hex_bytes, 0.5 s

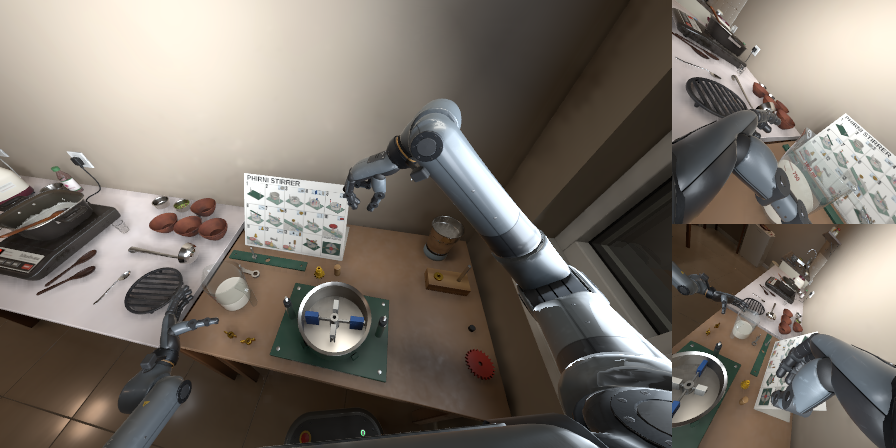R 64 349 404, 0 100 0, -93 0 36, 19, tips 17 29 124, 25 65 125, 6 65 125, -13 40 67. L -401 649 295, 60 16 78, 79 0 -61, 96, tips 17 30 114, 31 -122 113, 6 -123 115, -20 -123 111. Base. Head -4 46. Camera 753, 0 72 70, 100 0 0

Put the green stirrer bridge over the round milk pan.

800800800800800800CCA8008008008008008008008008008008008007C67F180D8D17C37E0000800800800800800800800800800800800800800800800800800
